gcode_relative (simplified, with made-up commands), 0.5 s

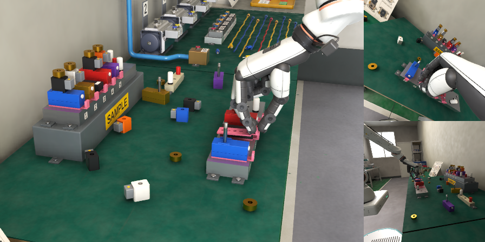R 442 221 92, 0 0 -100, 100 3 0, 0, tips 22 56 175, 33 76 177, 9 75 177, -15 61 79, -31 60 72. Base. Camera 350 1157 517, 24 -88 -41, -96 -27 2

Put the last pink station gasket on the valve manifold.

G91 G1 X-1.2 Y0.7 Z-7.9 A-0.1 B0.2 C-0.1 S0.0
M100 (thumb) -2.1 -4.7 2.3
M100 (index) -0.2 0.5 0.7
M100 (middle) 0.5 2.8 1.6
